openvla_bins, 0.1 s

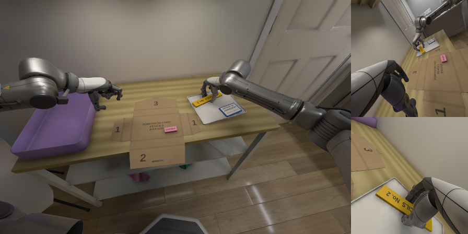R 176 -106 774, -1 66 75, -52 -65 56, 39, tips 14 22 134, 25 76 136, 7 78 135, -11 43 71. L -260 -54 587, 13 57 81, -74 60 -31, 31, tips 14 -18 123, 17 -83 124, 7 -47 80, -11 -44 71. Base. Head 7 48. Camera 529, 0 -66 -75

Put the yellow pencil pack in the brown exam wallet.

128 128 128 128 128 128 48 128 129 128 128 126 127 128 127 128 128 128 128 128 128 128 128 128 128 77 128 128 128 128 128 128 128 128 128 128 128 128 128 128 128 128 128
